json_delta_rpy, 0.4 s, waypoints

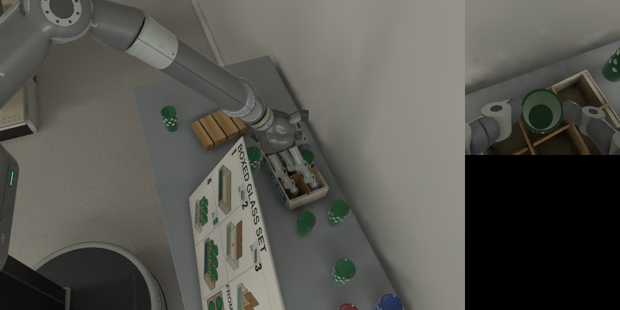R 813 163 96, 61 -20 -77, -30 -95 1, 39, tips 0 -33 176, 30 95 176, 0 30 178, -30 95 176. Camera 538 -346 964, 9 53 -84, 98 -18 -2

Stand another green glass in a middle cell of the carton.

{"arm": {"position": {"x": -0.5, "y": -0.5, "z": -9.8}, "rotation": {"roll": 0.0, "pitch": -0.1, "yaw": 0.1}, "thumb": {"thumb_x": 0.0, "thumb_y": -1.6, "thumb_z": 0.0}, "index": {"index_x": 0.0, "index_y": -0.3, "index_z": 0.1}, "middle": {"middle_x": 0.0, "middle_y": 1.7, "middle_z": 0.1}, "ring": {"ring_x": 0.0, "ring_y": 0.9, "ring_z": -0.1}}}
